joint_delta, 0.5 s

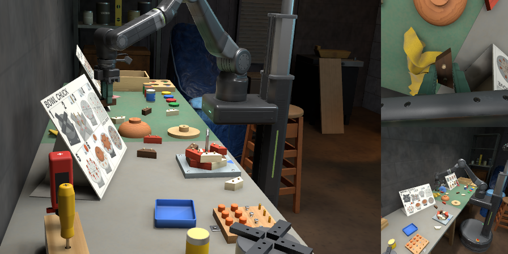R joints -32 54 59 0 66 3, 633 277 154, 0 0 -100, -48 87 0, 25. Torso joints 475. Base. Camera 659 1884 527, -21 -94 -28, -98 20 5

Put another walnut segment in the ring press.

R362450570501483536476 B500500500
